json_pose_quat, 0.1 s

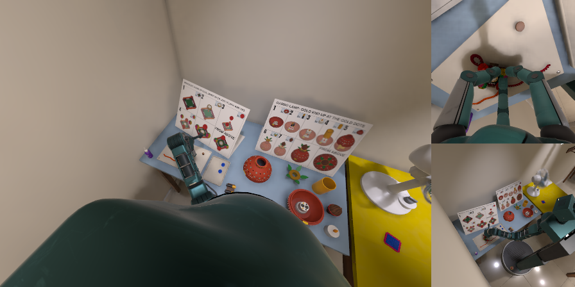R 356 354 782, 0 0 -100, -87 -50 0, 11, tips 0 -14 152, 12 7 152, -12 7 152. Base. Camera 91 34 1487, 48 27 -84, 48 -87 0
{"arm": {"position": [0.356, 0.354, 0.782], "rotation": [0.002, 0.866, -0.500, 0.001], "gripper": 0.011, "thumb": [0.000, -0.014, 0.152], "index": [0.012, 0.007, 0.152], "middle": [-0.012, 0.007, 0.152]}, "base": [0.000, 0.000, 0.000]}

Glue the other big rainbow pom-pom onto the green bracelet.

{"arm": {"position": [0.356, 0.354, 0.779], "rotation": [0.001, 0.866, -0.500, 0.002], "gripper": 0.009, "index": [0.012, 0.006, 0.152], "middle": [-0.012, 0.006, 0.152]}}
